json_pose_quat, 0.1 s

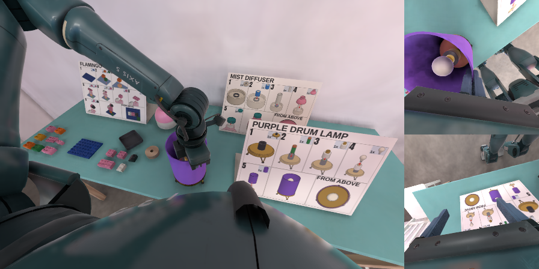R 274 -370 355, 0 0 -100, 0 100 0, 110. L 302 94 202, 0 1 -100, -79 -61 0, 3. Base. Head 14 49. Camera 105 19 573, 64 16 -75, 25 -97 0
{"right": {"position": [0.274, -0.370, 0.355], "rotation": [0.000, 0.000, -1.000, 0.000], "gripper": 0.110}, "left": {"position": [0.302, 0.094, 0.202], "rotation": [0.002, -0.898, 0.441, 0.002], "gripper": 0.003}, "base": [0.000, 0.000, 0.000], "head": [0.248, 0.849]}

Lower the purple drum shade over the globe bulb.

{"right": {"position": [0.273, -0.370, 0.355]}, "left": {"position": [0.302, 0.094, 0.195], "rotation": [0.004, -0.898, 0.441, 0.001], "gripper": 0.000}}
